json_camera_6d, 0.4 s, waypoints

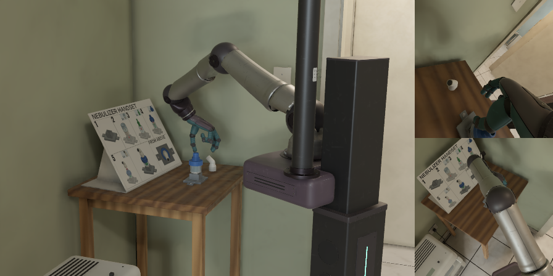R -14 39 2076, 0 98 20, 99 -2 12, 51, tips 15 14 124, 24 81 126, 6 81 125, -10 40 66, -22 39 59. Camera 589, 1 -98 -21
{"arm": {"position": [-0.014, 0.039, 2.076], "rotation": [-0.127, -0.198, 0.972, 0.992, -0.023, 0.125], "gripper": 0.051, "thumb": [0.015, 0.014, 0.124], "index": [0.024, 0.081, 0.126], "middle": [0.006, 0.081, 0.125], "ring": [-0.010, 0.040, 0.066], "little": [-0.022, 0.039, 0.059]}}

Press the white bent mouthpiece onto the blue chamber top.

{"arm": {"position": [0.023, 0.065, 2.159], "rotation": [-0.170, -0.207, 0.963, 0.985, -0.027, 0.168], "gripper": 0.052, "thumb": [0.015, 0.013, 0.124], "index": [0.024, 0.080, 0.126], "middle": [0.006, 0.080, 0.125], "ring": [-0.010, 0.041, 0.066], "little": [-0.021, 0.039, 0.059]}}
